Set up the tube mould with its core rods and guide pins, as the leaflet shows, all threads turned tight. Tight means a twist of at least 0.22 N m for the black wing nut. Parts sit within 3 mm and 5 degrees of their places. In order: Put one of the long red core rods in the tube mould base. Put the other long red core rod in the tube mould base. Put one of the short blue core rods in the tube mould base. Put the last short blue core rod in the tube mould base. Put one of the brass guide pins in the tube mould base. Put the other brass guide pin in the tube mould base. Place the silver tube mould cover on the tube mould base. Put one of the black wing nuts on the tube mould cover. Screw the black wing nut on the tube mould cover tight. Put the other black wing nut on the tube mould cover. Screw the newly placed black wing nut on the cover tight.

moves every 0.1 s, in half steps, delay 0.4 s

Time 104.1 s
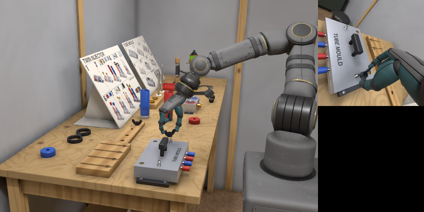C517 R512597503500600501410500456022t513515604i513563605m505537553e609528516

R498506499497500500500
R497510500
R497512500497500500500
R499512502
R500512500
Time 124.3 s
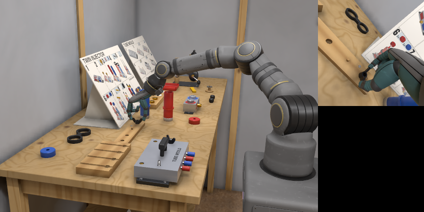C517 R482606565500600500402500519023t512513605i513561605m505537559e576540525

R526462378498526499500m500500498
R526470378498526499500
R525476376500526500500
R523482375500528500500m500501498
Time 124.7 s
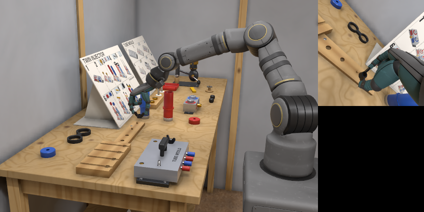C517 R486596547500600501405500532023t513513605i513561605m505537555e580521510

R524488373498528499500
R524492373498528499500
R526496375498526499500
R526498375500526500500
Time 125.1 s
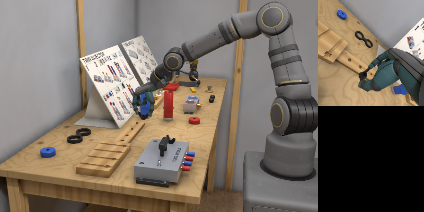C517 R490591525500600501411500547023t513513605i513561605m505537554e581510487

R526500375498528499500e526500423
R524504373498528499500
R525508376498528499500
R523516378500526500500
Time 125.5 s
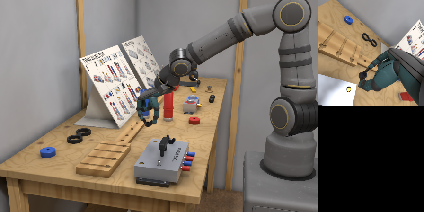C517 R495589502500600500420500561023t513513605i513561605m505538552e586507470

R521522387499524502500
R516532413497520500500
R509536443497514500500
R504528473
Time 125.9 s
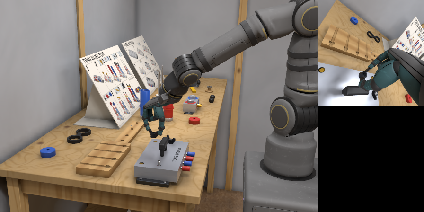C517 R499590480500600501432500573023t513513605i513561605m505538552e589508459

R502516488
hold
hold
hold
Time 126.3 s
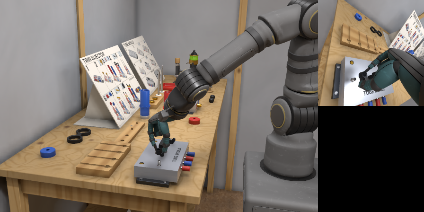C517 R502596465500600500441500581023t513513605i513561605m505538552e586509455

hold
hold
hold
R500498503
hold
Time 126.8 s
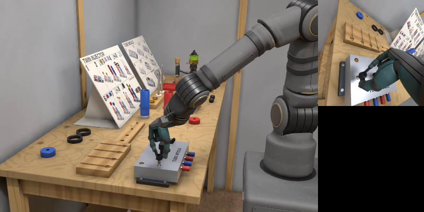C517 R502597464500600500441500581023t513513605i513561605m505538552e586509455

R500500503
hold
R499500502
hold
R499500502
R500504503497500500500
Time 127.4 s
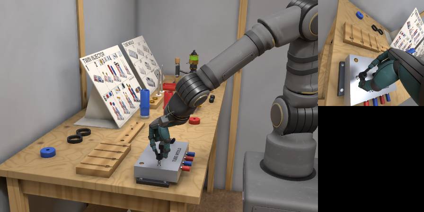C517 R502597465500600500441500581023t513513605i513561605m505538552e586509455

R499506504496500499500
R499506504
R498506503497500500500
R499508502
R500512503
R500512503
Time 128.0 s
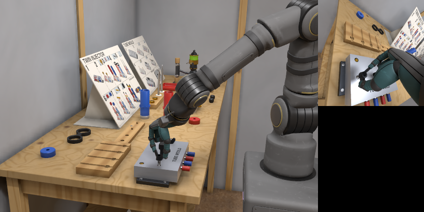C517 R502598465500600498441501581023t513513605i513561605m505538552e586509455

R500512503498500499500
R499510502
R499508502
hold
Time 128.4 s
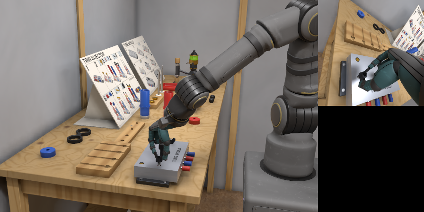C517 R502599465500600498441502581023t513513605i513561605m505538552e585509454

hold
hold
R499500502
hold
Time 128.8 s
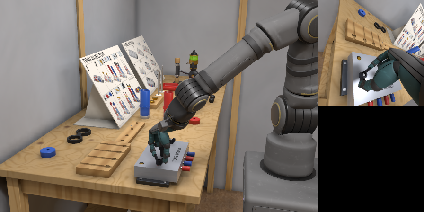C517 R502601465500600497441502581024t513513605i513561605m505538552e585510453

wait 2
Rt501507499i501494499
Rt500501500i500499500
Rt500499500i500501500
Rt500499500i500502500
Rt500498500i500502500
Rt500498500i500503500
Rt500493500i500508500m500499503
Rt500495500i500508500m500499506
Rt500498500m500499507
Rm500499506
R506500502m500500504
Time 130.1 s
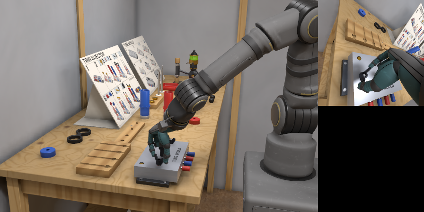C517 R502601465500600497441502581030t512509605i513565605m505538553e585510453

R524500502504500501500m500500503
R541502497506500499500
R548504485506500499500
R542504472
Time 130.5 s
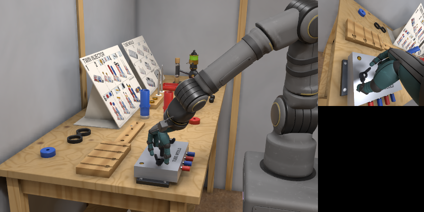C517 R502601465500600497441502581034t512507605i513571605m505536560e585510453

R532502464
R520500459
R504498457
R487498459
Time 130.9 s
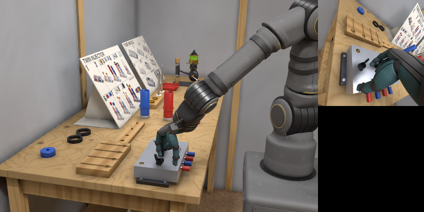C517 R509601463500600500441500581034t512507605i513571605m505536562e590509455

R471500469
R460500483
R454502499
R456502516
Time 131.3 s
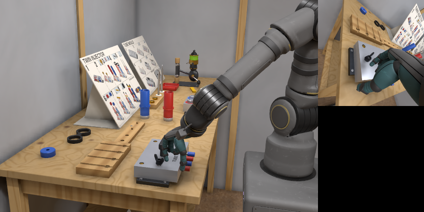C517 R511601455500600500441500581034t512507605i513571605m505536562e591509453

R467502535
R482500545i501503500e486496514
R501500550
R519500543i501504500
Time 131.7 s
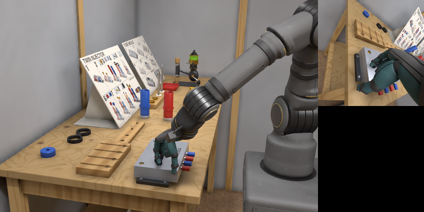C517 R504602453500600500441500581033t512507605i512570605m505536562e587512446

R533500532i500504500
R543500514
R545500495
R540502478i498501500
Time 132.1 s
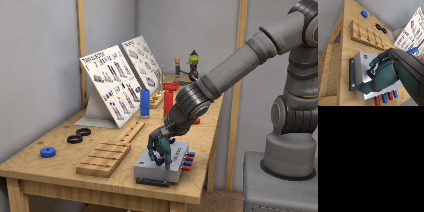C517 R503602461500600500441500581034t512507605i514570605m505536562e585511449

R526500464i498499500e513498506
R510500459i498497500e499502494
R488498457i499495500e487506482
R472500465i500494500e482512462
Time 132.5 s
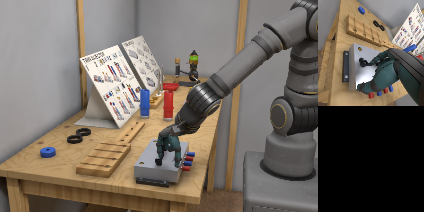C517 R510602461500600500441500580037t512507605i514576605m505536562e590509455

R459500478i501493500
R454500494i502494501
R456500513
R465502531i502499501
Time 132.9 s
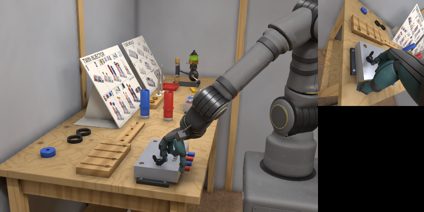C517 R510602454500600500441500581036t512507605i511575605m505536562e589509452

R481502543i502502500
R497500549
R515500545i501505500
R532500533i500506500e518482548
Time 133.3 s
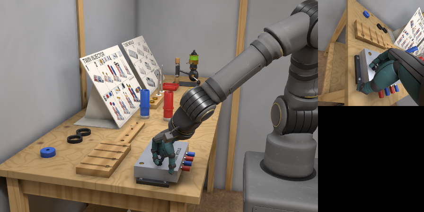C517 R503602455500600500441500581032t512507605i512567606m505536562e585512446

R543500517i499506499
R546502501i499505499
R541502481
R529500467i498500500
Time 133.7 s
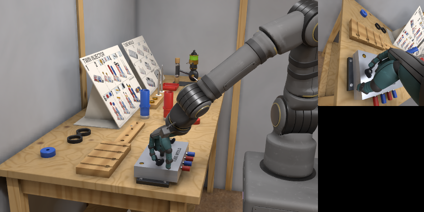C517 R504602462500600500441500581033t512507605i515569606m505536562e586510451

R511500458i498497500
R494498457i498495500
R474500462i499494501
R462500474i500493501
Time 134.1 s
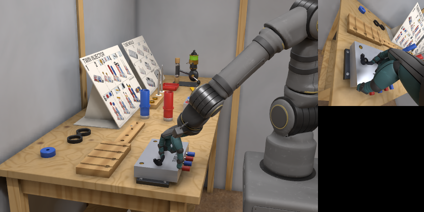C517 R512602460500600500441500581037t512507605i514577605m505536562e590508456

R454502494i501494501
R454502512i502496500
R463500530i502498500
R478500541i502501500
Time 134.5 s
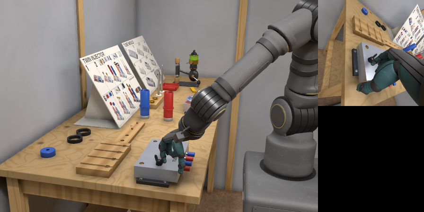C517 R509602453500600500441500581035t512507605i510573605m505536562e588510450

R494500549i502503500e494492523
R512500546i501505500e504486537
R530500537
R542500521i500505500
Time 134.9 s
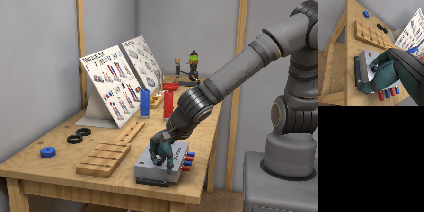C517 R502602456500600500441500581032t512507605i512566605m505536562e585512446

R546502503i499505500
R542502485
R531502468i498500500
R515500458
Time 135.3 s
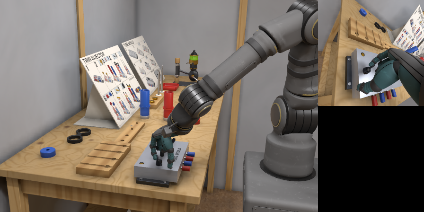C517 R506602462500600500441500581034t512507605i514571605m505536562e587509453

R495498455i498496500
R477498461i499494501
R463500473
R455502489i502494501
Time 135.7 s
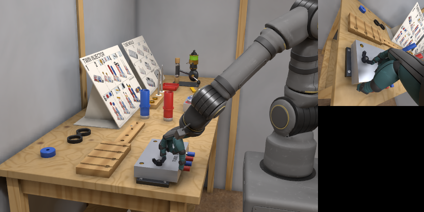C517 R512603458500600500441500581037t512507605i513577605m505536562e590508456

R454502509i502495500
R460502527i502498500
R476502540i502500500
R491500547i502503500e492492519
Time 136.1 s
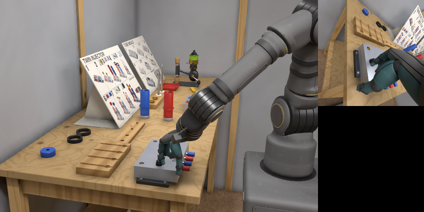C517 R507603453500600500441500581034t512507605i511571606m505536562e587511448

R511500547i501504500e504486537
R527500540i500505499
R541500522i500506499
R546502506i499506499
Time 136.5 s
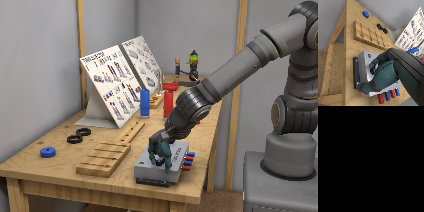C517 R502603458500600500441500581032t512507605i513566606m505536562e584512447

R544502487
R533502475
R519500469i498498501e505498504
R504500473i498496501e497500498
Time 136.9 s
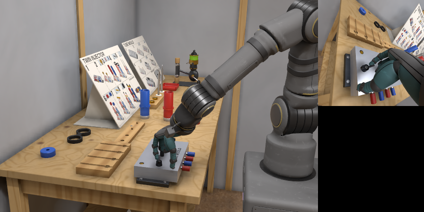C517 R508603462500600500441500581035t512507605i514574605m505536562e588509455

R496498479i499494501
R493498487i500493501
R493500492i501493500
Ri501493500
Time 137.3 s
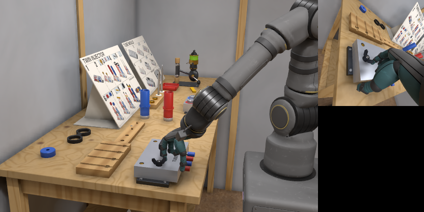C517 R512603458500600500441500581037t512507605i512577605m505536562e589508457

Ri501494500
Ri501495500
hold
hold
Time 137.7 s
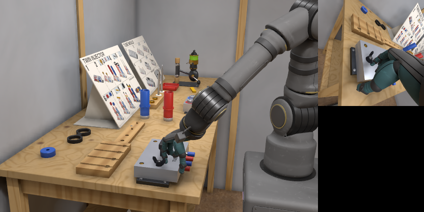C517 R511603456500600500441500581035t512507605i512572605m505536562e589509455

Ri502497500
Ri502498501
R498498499
R497496495i501499501
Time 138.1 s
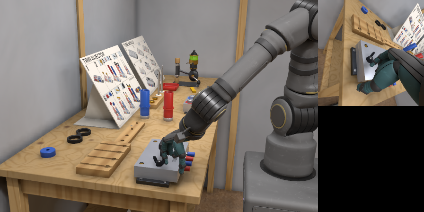C517 R511603456500600500441500581033t512507605i512570605m505536562e589509455

R493494492i501499500
R492496491
R489498491
R488498493i501500500
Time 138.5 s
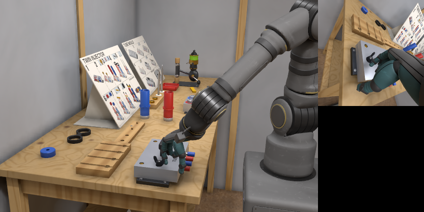C517 R511603456500600500441500581034t512507605i513570606m505536562e589509455

R486498492i501501500
R484500495
R484500498
R483500499i500502500
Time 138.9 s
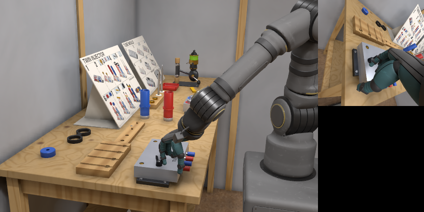C517 R510602454500600500441500581033t512507605i513570606m505536562e588510452

R483500502i501502500
R482500503i501503500
R481500505i502505500
R481500508i503506500
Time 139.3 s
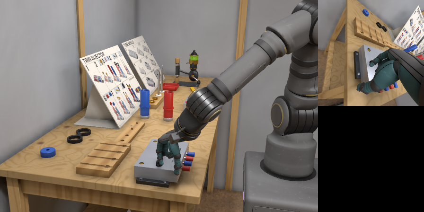C517 R508602453500600500441500581033t512507605i512569605m505536562e588511449

R483500509i503508500
R481502511i504510500
R482502513i504513500
R482502516i504516500
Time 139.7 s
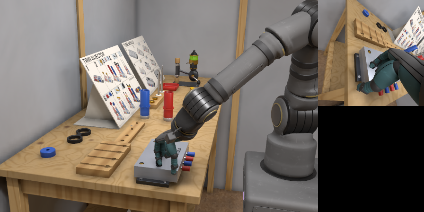C517 R506602454500600500442500581031t512507605i511565605m505536562e586511447

R483502517i505519500
R497502500500500500500i505523500
Ri505527499
R497502498i505529499
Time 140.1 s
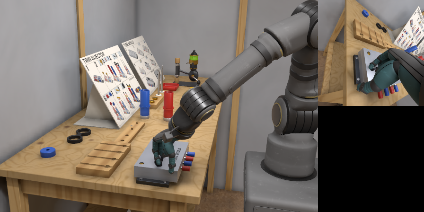C517 R504602455500600500442500581028t512507605i512560604m505536562e586512447

Ri505526497
Ri505526497
Ri505527496
Ri505528496
